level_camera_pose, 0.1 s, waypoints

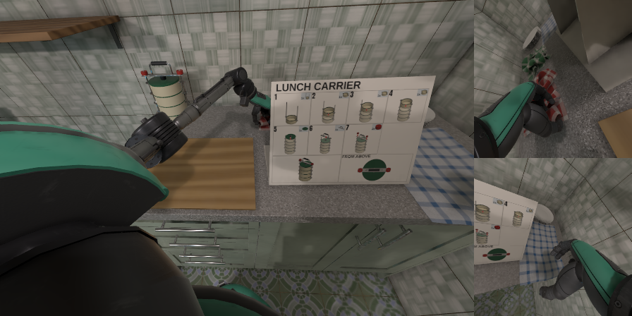R 481 168 214, 0 100 0, 63 0 78, 70, tips 15 4 124, 24 89 125, 6 89 125, -10 40 66, -21 39 59. L 93 410 623, 1 99 16, -100 2 -7, 23, tips 15 -21 125, 15 -75 126, 6 -44 75, -10 -40 66, -21 -39 60. Base. Head 38 42. Camera 1362, -3 71 71, 100 4 0
R620542303500600500563500578070t500500500i500500500m500500500r500500500l500500500 L523602406501599516400502493023t500500500i500500500m500500500r500500500l500500500 B500500500 E500500

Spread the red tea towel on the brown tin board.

R620542304500600500562500578070 L524604405500599517400501496020t500496500i500505500 B500500499 E497500
